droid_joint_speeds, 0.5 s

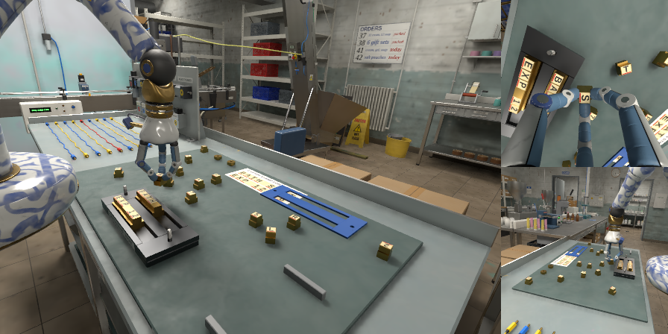R joints -45 43 -65 130 60 50 -63, 413 -32 82, -2 7 -100, 100 3 -2, 15, tips 0 -17 146, 15 9 146, -11 7 145. Torso joints 590. Base. Camera 178 -646 346, 61 71 -35, 77 -64 4

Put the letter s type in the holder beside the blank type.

[0.56, 0.06, -0.11, 0.08, 0.10, 0.11, 0.06, 1.00, 0.000, 0.000, 0.000, 0.000, 0.000, 0.000, 0.000, 0.000, 0.000, -0.001, 0.000, 0.000, 0.000]
